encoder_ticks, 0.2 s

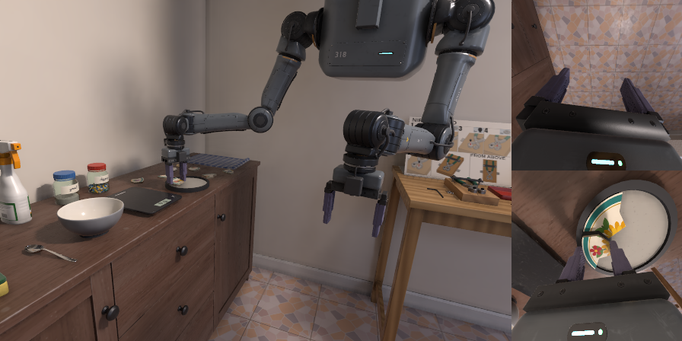R joints 8 13 60 75 -69 -90 -71, 316 -586 840, 0 0 -100, -98 19 0, 47. L joints 8 -3 -19 94 -1 -103 21, 454 95 909, 0 0 -100, 0 100 0, 94. Torso joints 556. Base. Camera 1053 193 1171, -84 -48 -26, -51 86 5
2136,2200,2725,2897,1268,1022,1239,47,2140,2013,1826,3119,2038,879,2282,94,556,0,0,2048

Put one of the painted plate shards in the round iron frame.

2128,2208,2711,2888,1278,1039,1241,36,2140,2013,1826,3119,2038,879,2282,94,556,0,0,2048
